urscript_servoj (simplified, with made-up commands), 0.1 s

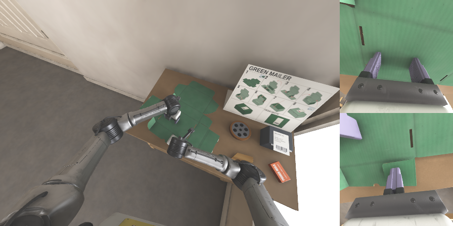R joints 37 17 -76 115 20 -101 105, 380 3 27, 36 1 -93, -39 -90 -16, 0. L joints 49 18 -66 83 51 -93 32, 530 64 15, 0 0 -100, -40 -92 0, 69. Torso joints 382. Base. Head 12 63. Camera 223 13 691, 45 9 -89, 20 -98 0
right: servoj([0.6477, 0.3053, -1.3304, 2.0080, 0.3543, -1.7556, 1.8391])
right: rq_move(255)
left: servoj([0.8613, 0.3063, -1.1539, 1.4447, 0.8848, -1.6168, 0.5665])
left: rq_move(67)
set_torso([0.382])
set_base([0.000, 0.000, 0.0000])
set_head([0.2015, 1.0983])

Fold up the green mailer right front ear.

right: servoj([0.6773, 0.3470, -1.2298, 2.0821, 0.5946, -1.8741, 1.8033])
left: servoj([0.8499, 0.3055, -1.1602, 1.4359, 0.8757, -1.6008, 0.5665])
left: rq_move(65)
set_head([0.2017, 1.0972])
